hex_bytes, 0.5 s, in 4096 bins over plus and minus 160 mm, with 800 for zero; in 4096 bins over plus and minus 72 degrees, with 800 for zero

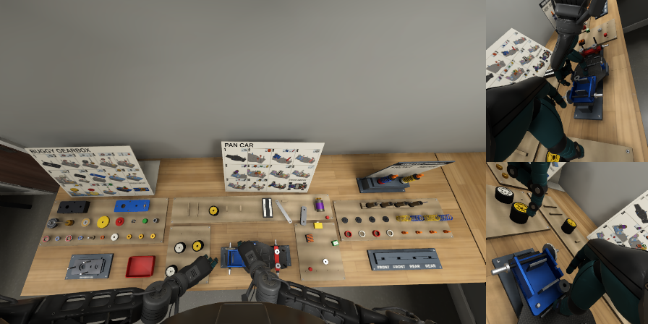R 11 835 -87, 0 100 1, -50 -1 86, 33, tips 15 13 124, 15 80 126, 6 43 72, -10 40 64. L -144 777 -136, 0 100 0, -82 0 -58, 48, tips 15 -3 125, 15 -90 126, 6 -43 74, -10 -40 66. Base. Head 0 69. Camera 887, 0 93 36, 100 0 0

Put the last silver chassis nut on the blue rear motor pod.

7D67B26B68037FA808A6E8008008007FF7F47FF80080080080080380E8008008008008008007EA800800800800800800800800800800800800800800800800800
